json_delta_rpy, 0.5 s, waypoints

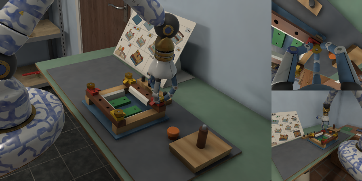R 529 -107 98, 1 2 -100, 7 -100 -2, 23, tips 0 -19 147, 17 9 146, -17 9 146. Base. Camera 1 -744 609, 48 71 -51, 84 -54 3

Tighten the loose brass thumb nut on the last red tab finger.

{"arm": {"position": {"x": -0.6, "y": -1.7, "z": 0.7}, "rotation": {"roll": 0.1, "pitch": 1.2, "yaw": -62.9}, "grip": 0.06, "thumb": {"thumb_x": 0.0, "thumb_y": 15.9, "thumb_z": -7.5}, "index": {"index_x": -20.1, "index_y": -9.4, "index_z": -11.5}, "middle": {"middle_x": 18.3, "middle_y": -12.4, "middle_z": -11.0}}, "base": {"forward": -0.1, "left": -0.1, "turn_left": -0.1}}
